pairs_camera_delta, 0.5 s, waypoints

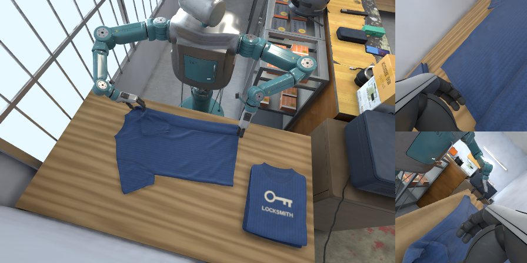R -335 -133 1167, 23 51 83, 97 -1 -26, 47, tips 15 16 124, 21 78 125, 4 78 125. L 236 -12 1138, -2 43 90, 29 -86 42, 52, tips 15 -13 124, 21 -80 126, 4 -80 125. Base. Camera 1045, 4 -49 -87

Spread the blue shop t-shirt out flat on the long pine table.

R: position x=+12 y=+38 z=+15 rotation rx=+1.2 ry=-11.2 rz=-0.2 grip=-1 thumb thumb_x=+0 thumb_y=+0 thumb_z=+0 index index_x=+0 index_y=+0 index_z=+0 middle middle_x=+0 middle_y=-1 middle_z=+0 | L: position x=-6 y=+13 z=+27 rotation rx=-1.7 ry=-3.6 rz=-5.1 grip=-1 thumb thumb_x=+0 thumb_y=+0 thumb_z=+0 index index_x=+0 index_y=+0 index_z=+0 middle middle_x=+0 middle_y=+0 middle_z=+0 | base forward=+0 left=+0 turn_left=+0.0
